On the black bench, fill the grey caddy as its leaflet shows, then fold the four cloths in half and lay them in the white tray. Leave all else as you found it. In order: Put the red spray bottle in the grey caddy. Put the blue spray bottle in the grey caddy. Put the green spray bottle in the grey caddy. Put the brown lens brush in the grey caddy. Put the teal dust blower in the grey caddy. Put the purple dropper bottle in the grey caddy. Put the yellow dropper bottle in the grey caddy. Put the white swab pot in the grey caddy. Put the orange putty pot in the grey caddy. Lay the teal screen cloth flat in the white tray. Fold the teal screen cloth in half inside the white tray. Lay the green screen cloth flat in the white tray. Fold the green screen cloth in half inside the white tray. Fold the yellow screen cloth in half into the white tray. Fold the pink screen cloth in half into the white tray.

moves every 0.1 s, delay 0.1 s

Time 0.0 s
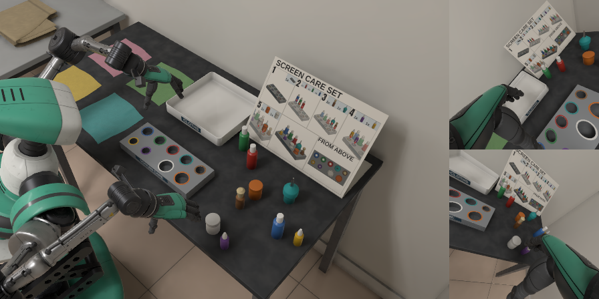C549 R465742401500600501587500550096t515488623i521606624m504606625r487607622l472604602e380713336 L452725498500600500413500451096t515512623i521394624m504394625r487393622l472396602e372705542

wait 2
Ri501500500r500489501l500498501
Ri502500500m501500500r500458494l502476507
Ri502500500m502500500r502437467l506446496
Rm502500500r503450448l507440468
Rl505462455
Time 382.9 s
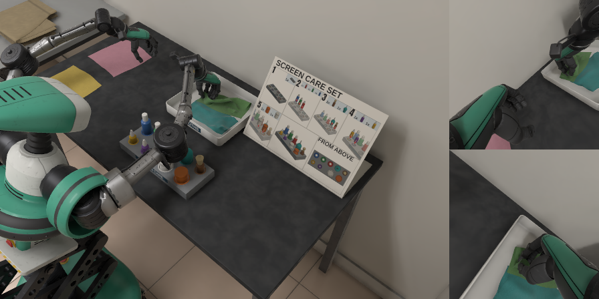C549 R478776562488599492566514574000t516542623i521556625m504555624r487552622l472554609e459735463 L426746584514599498418511443040t514481624i521426626m504426625r487425622l472424609e321729554

hold
hold
hold
hold
R498499499501500499500
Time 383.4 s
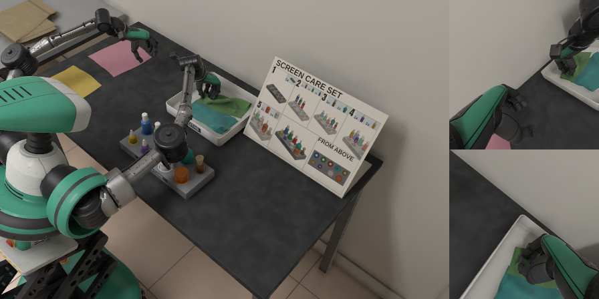C549 R478776563488599492566514574000t516542623i521556625m504555624r487552622l472554609e459735463 L426746584514599498418510443040t514481624i521426626m504426625r487425622l472424609e321729554

R496499499
R495500498502500498500
R495500499
R497500499501500499500t500501500i500498500m500501500r500502500l500502500
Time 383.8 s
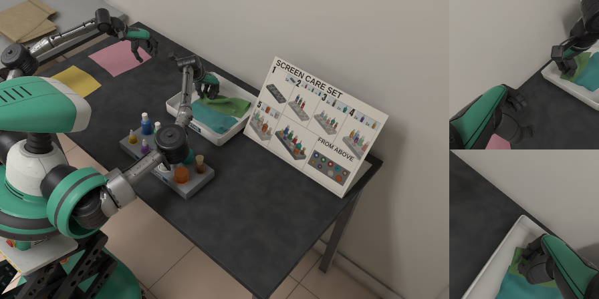C549 R477776562490599493566512574000t516542623i521556625m504555624r487552622l472554609e461735462 L426747584514599498418510443040t514481624i521426626m504426625r487425622l472424609e321729554

Rt500496501i500502500m500503500r500506500l500506500
Rt500491502i500505501m500506501r500508500l500508500
Rt500491502i500506501r500508500l500507500
R499499500l500505500
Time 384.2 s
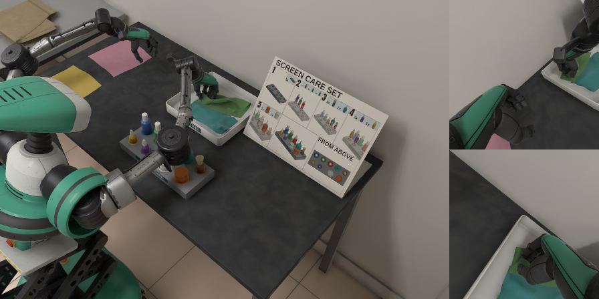C549 R476777562491599494566510574002t515540623i521556625m504557624r487556622l472558609e462735461 L426747584514599498418510443040t514481624i521426626m504426625r487425622l472424609e321729554

hold
Rt500499500
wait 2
Rt500499500i500501500m500502500r500501500l500501500
Rt500497500i500503500m500503500r500503500l500503500
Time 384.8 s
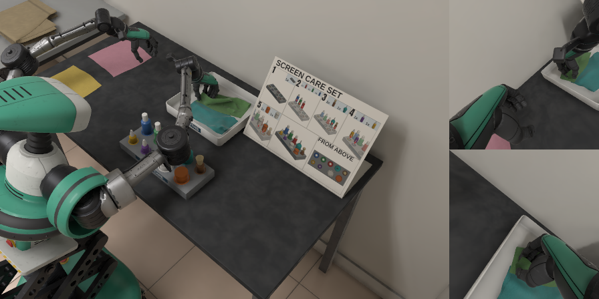C549 R476776562491599494566511574014t515532625i521562626m504561625r487562622l472564609e462735461 L426747584514599498418510443040t514481624i521426626m504426625r487425622l472424609e321729554

Rm500503500
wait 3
Rt500499500i500501500m500501500r500501500l500501500
Rt500498500i500502500m500502500r500502500l500502500
hold
hold
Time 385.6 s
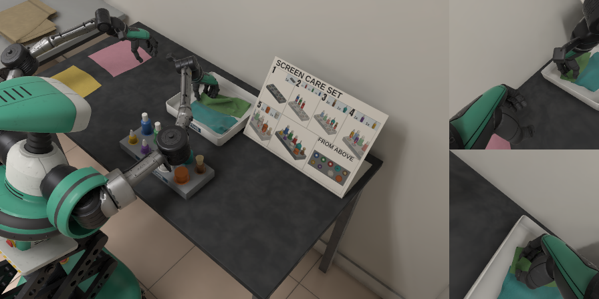C549 R476776562491599494566511574023t515528625i521566626m504566625r487566622l472568609e462735461 L426747584514599498418510443040t514481624i521426626m504426625r487425622l472424609e321729554

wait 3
R500497499
R500495499501500499500
R500491499502500498500
R500490498503500498500
